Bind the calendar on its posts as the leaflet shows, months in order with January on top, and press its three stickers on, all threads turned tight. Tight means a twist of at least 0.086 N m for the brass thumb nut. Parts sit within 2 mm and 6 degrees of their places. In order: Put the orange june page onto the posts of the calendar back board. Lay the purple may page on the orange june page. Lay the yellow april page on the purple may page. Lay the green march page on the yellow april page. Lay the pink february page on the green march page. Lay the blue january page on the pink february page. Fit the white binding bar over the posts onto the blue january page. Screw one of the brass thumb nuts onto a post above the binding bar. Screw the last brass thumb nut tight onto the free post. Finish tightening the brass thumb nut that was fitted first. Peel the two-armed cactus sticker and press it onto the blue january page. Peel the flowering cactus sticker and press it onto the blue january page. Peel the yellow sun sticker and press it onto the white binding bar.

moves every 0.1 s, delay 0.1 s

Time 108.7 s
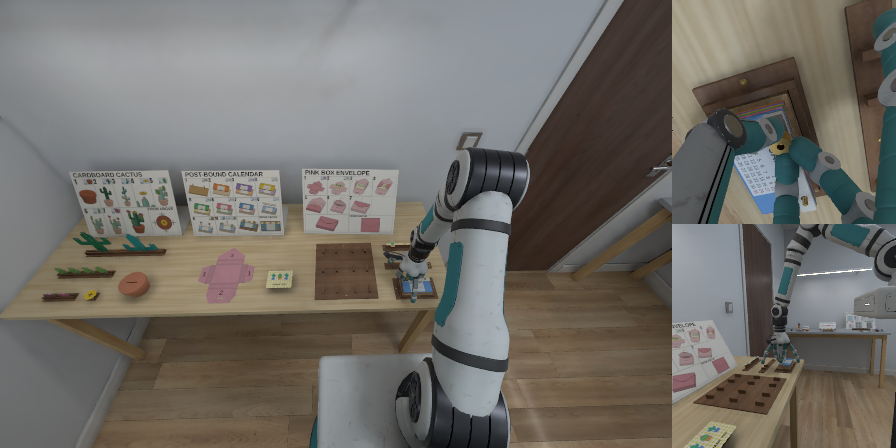C549 R570722376500600501597500525009t500486647i590471645m507509645r494512647l411471645e561567333

R500501497500553500500m495497497
R500500496500554500500
R500500496500554500500
R500500497499553500500
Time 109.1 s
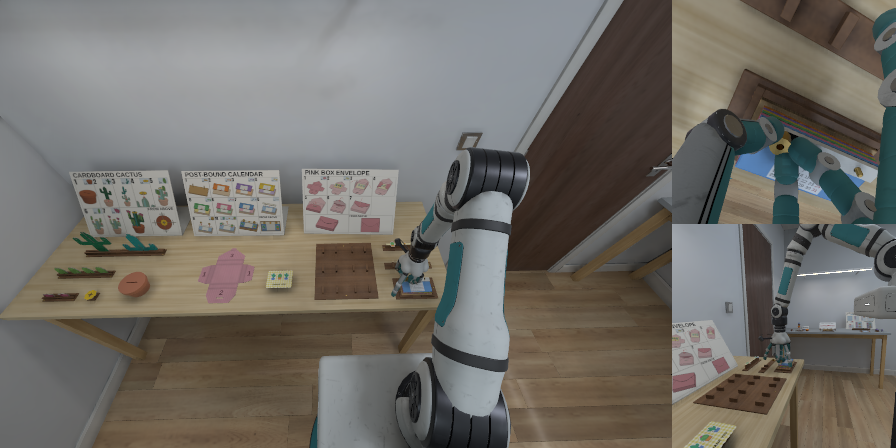C549 R570722376500600501586500448009t500486647i590471645m507509645r494511647l411471645e561568333

R499500497499553501500
R499500498500553500500
R499500498500553500500
R499500498500540500500
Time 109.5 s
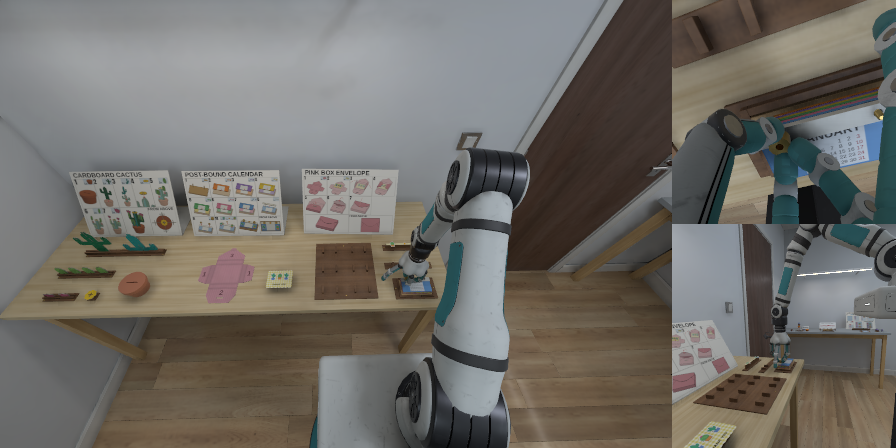C549 R570723376500600500524500403009t500486647i590471645m506509645r493511647l411471645e561568333

R500499498500519500500
hold
Rt500508495m497497498
R499499499m498497498
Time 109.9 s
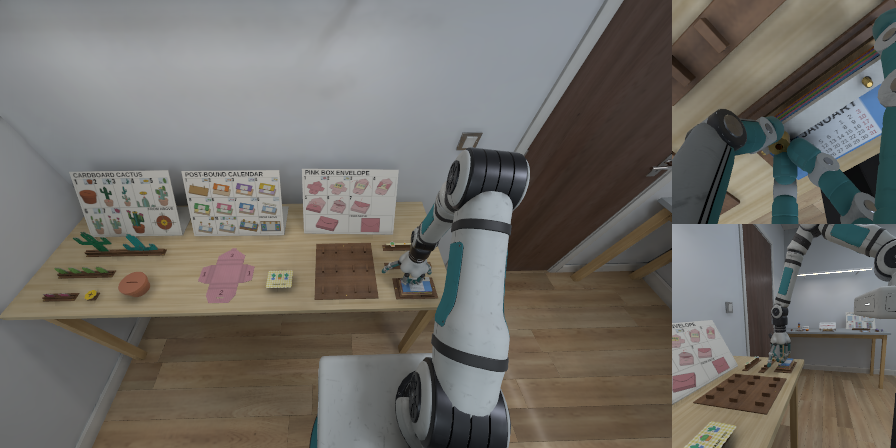C549 R570723375500600500497500400009t500486647i590471645m506509645r493511647l411471645e561568333

R499499499500499500500t500504498m499498499r501495498
R500499499500497500500t500500501m499500500r500501500
R500499499500483500500t500499500m500501500
R500499499500464500500m500501500r499501500
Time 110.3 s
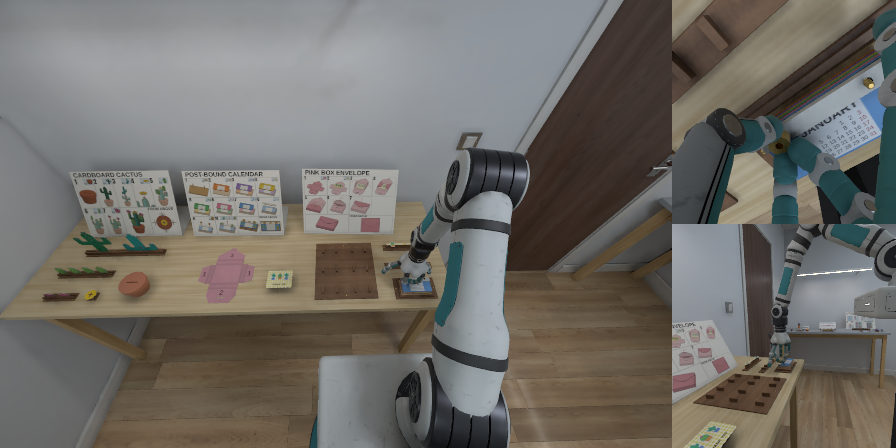C549 R570723375500600500502500400011t500485647i590471645m506510646r493512647l411471645e561568333

R499499499500451500500t500499499m500501499
R500499499500447500500t500499499m501501499r499501499
R500499499500447500500t500497499m502503499r498503499
R501499499500448500500t500497500m502502499r498503500
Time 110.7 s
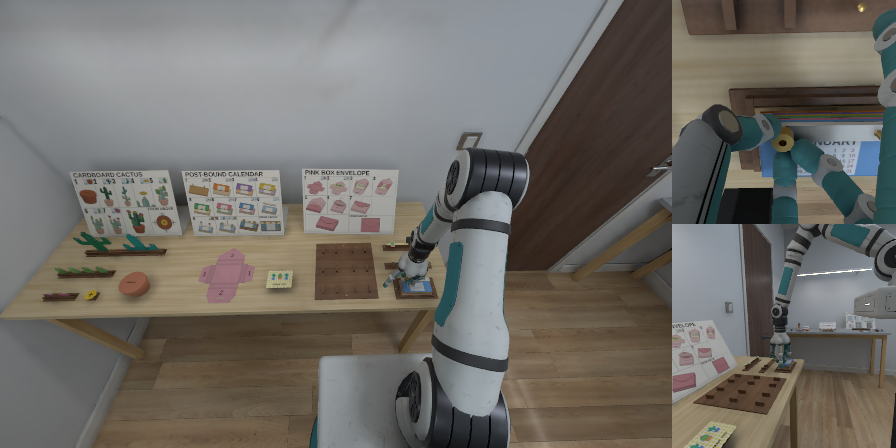C549 R570723375500600500567500426015t500483647i590471645m507512645r492513647l411471645e561568333

R501499499500448500500t500498500i502499499m502502500l498499499
R501500499500447500500t500500501i512496493m502501501l489496494
R500500500500447500500t500501500i516495490m502501501r499500500l484495491
R500499500500448500500i516495489m501501501l484495490
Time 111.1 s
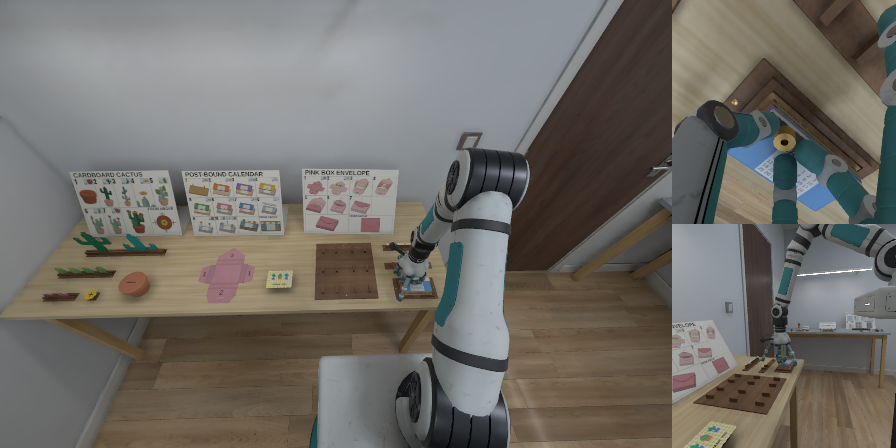C549 R570723375500600500600500495020t500481647i595469642m509514645r490515647l406469642e561568333

R500499499500448500500i511496491m501501501l487496490
R500499499500447500500i509497493l491497492
R500499499500447500500i506498495
R501499499500447500500l496499497
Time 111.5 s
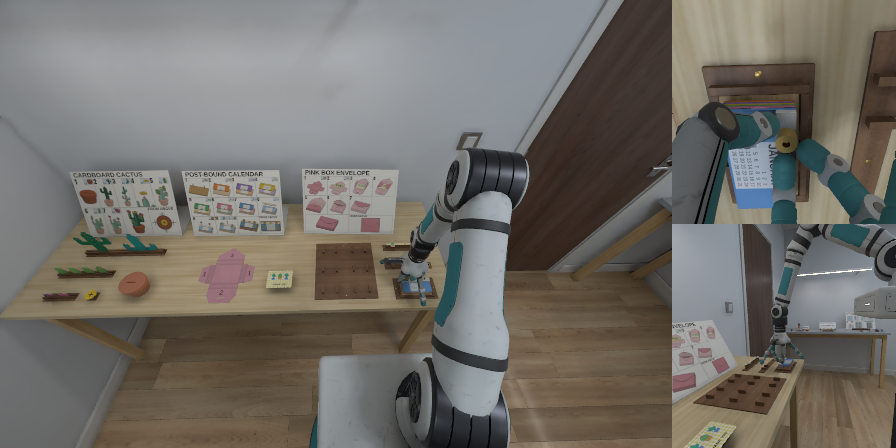C549 R570723376500600500575500567021t500481647i610464631m511515646r489515647l390464631e561568333

R501499499500448500500
R500499499500448500500
R500499499500447500500
R500500499500447500500
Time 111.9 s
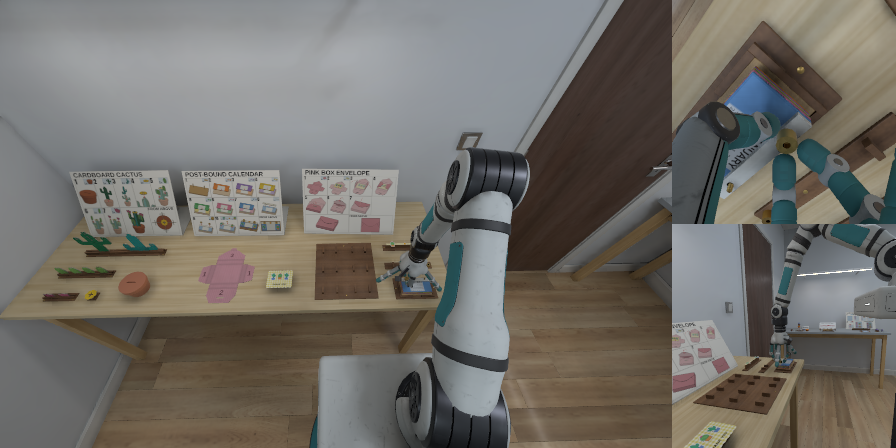C549 R570723375500600500506500600021t500481647i612463630m511515646r489515647l387464629e561568333

R501500499500448500500
R501499499500448500500
R500499499500447500500
R500499499500447500500
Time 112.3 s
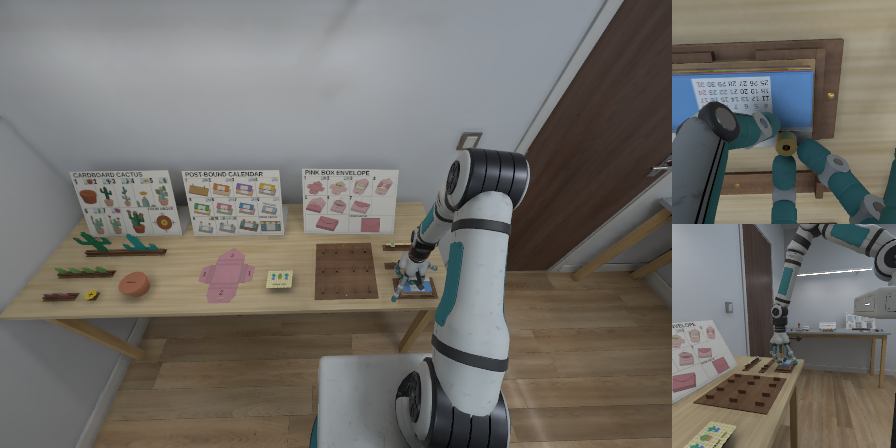C549 R570723375500600500434500575021t500481647i612463630m511515646r489515647l387464629e561568333

R500499499500447500500
R500499499501447500500
R500499499501448500500
R501499499500448500500
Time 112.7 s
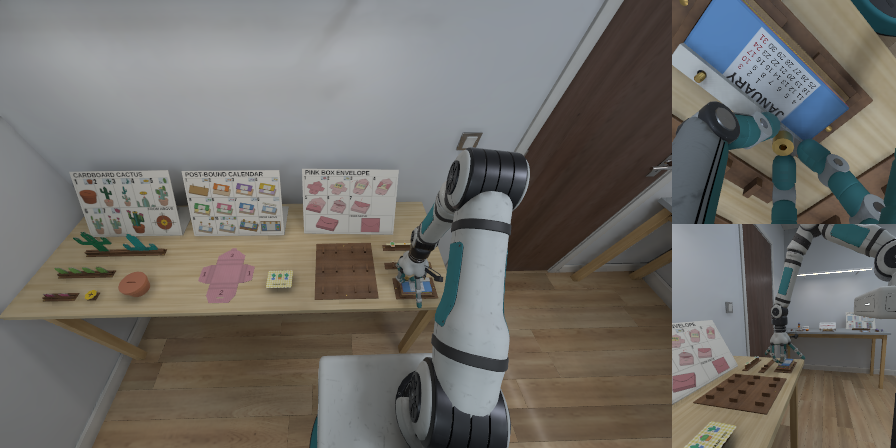C549 R570723375500600500400500506021t500481647i612463630m511515646r489515647l387464629e561568333

R501499500500447500500
R500500499500447500500
R500499499500448500500
R500499499501448500500
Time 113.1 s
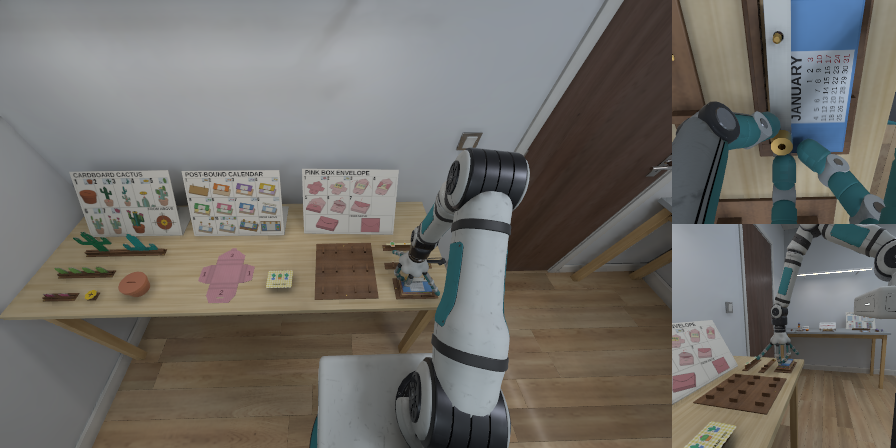C549 R570723375500600500425499434021t500481647i612463630m511515646r489515647l387464629e561568333

R501499499501461500500
R501499499500482500500
hold
hold
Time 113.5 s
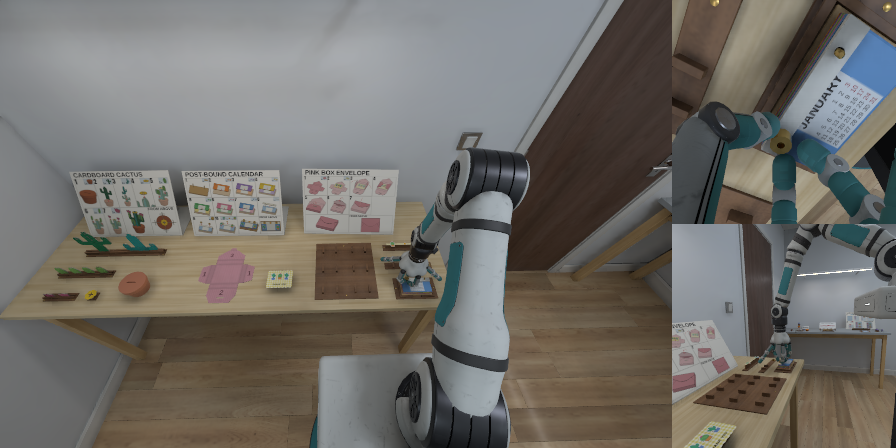C549 R570722376500600500461500408021t500481647i612463630m511515646r489515647l387464629e561568333

R500500499
R500500499500502500500t500504500m498497500r502497500
R500499499500503500500t500505500r503496500
R500499499500504500500t500505500m497496500r503496500
R500499499500507500500t500501500m497496500r503495500
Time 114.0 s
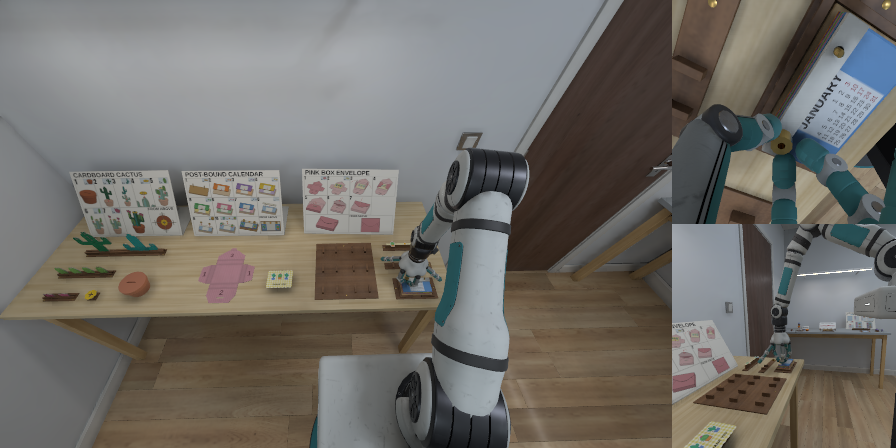C549 R570723376500600500459500409016t500484647i612463630m510513647r491513647l387464629e561568333

R500499499500524500500m497496500r501499500
R501499499500542500500t500500499m498498500
R501500499500551500500t500506497m499498498r502496497
R500500499500552500500t500509496i497501503m498497497r503493496l503501503
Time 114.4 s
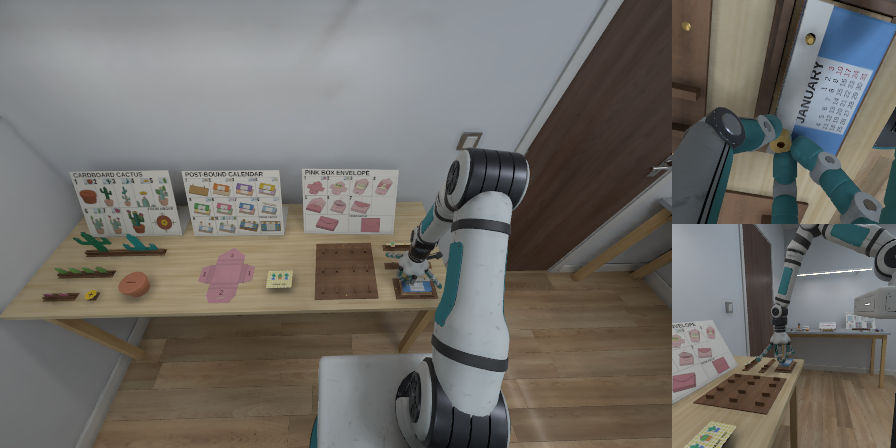C549 R570722375500600500430500428012t500484647i612463630m507510647r492512648l387464629e561568333

R500499499500552500500t500510495i494502505m496495496r504490494l507502506
R501499499500553500500i494502505l508502506
R501499500500553500500i494502505m496496497l507502506
R501499500500552500500t500508496i494502505r504490495l506502505
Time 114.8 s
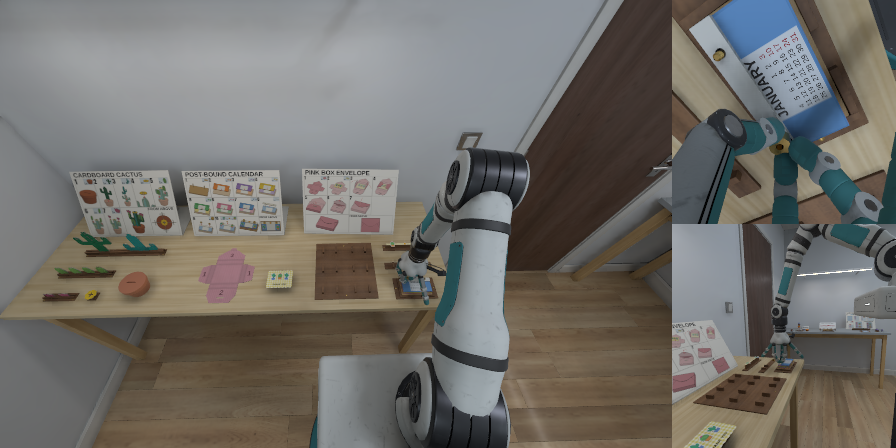C549 R570723375500600500400500498010t500487646i607465634m507509646r493512647l393465634e561568333

R501499499500552500500i494502505l506502504
R501499499500553500500i494502504r503489495
R501499499500553500500
R502499500500552500500r503488494l505502503
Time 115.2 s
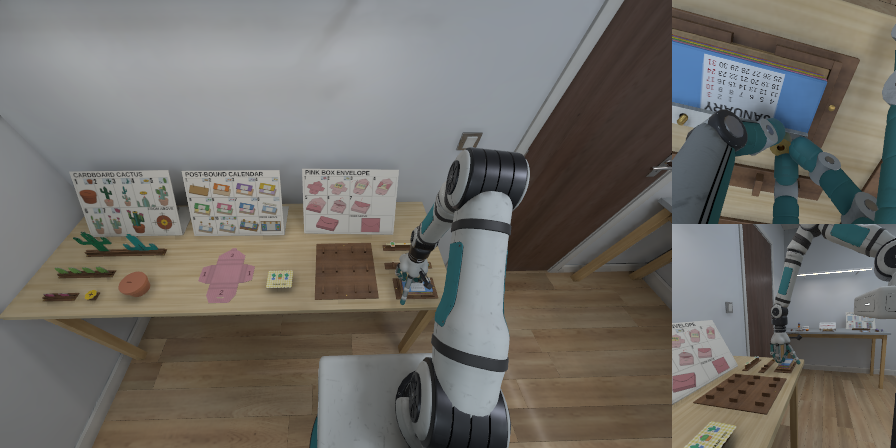C549 R570723375500600500428500569010t500487646i601467639m507509646r493513647l400468640e561568333

R502500499500552500500i495502503l507502504
R502500499500553500500t500507496i494502504
R502500498500553500500
R502500498500552500500i496501502m495496497r502488494l504501502
